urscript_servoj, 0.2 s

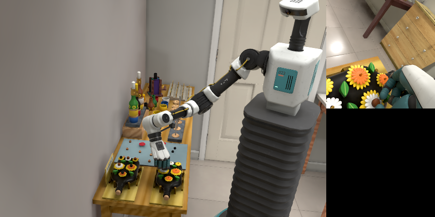R joints 17 36 78 68 -82 -67, 456 -386 83, 0 0 -100, 50 86 0, 2, tips 17 34 106, 18 59 107, 6 44 74, -10 41 66, -21 39 59. Torso joints 425. Base. Camera 1440 233 977, -75 -48 -45, -55 83 4
servoj([0.2962, 0.6246, 1.3659, 1.1870, -1.4323, -1.1698])
rq_move(250)
set_thumb([0.017, 0.034, 0.106])
set_index([0.018, 0.059, 0.107])
set_middle([0.006, 0.044, 0.074])
set_ring([-0.010, 0.041, 0.066])
set_little([-0.021, 0.039, 0.059])
set_torso([0.425])
set_base([0.000, 0.000, 0.0000])

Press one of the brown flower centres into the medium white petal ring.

servoj([0.2436, 0.6766, 1.4307, 1.2402, -1.4190, -1.1407])
rq_move(226)
set_thumb([0.017, 0.028, 0.107])
set_index([0.018, 0.066, 0.108])
set_ring([-0.010, 0.040, 0.066])
set_base([0.000, 0.000, -0.0004])
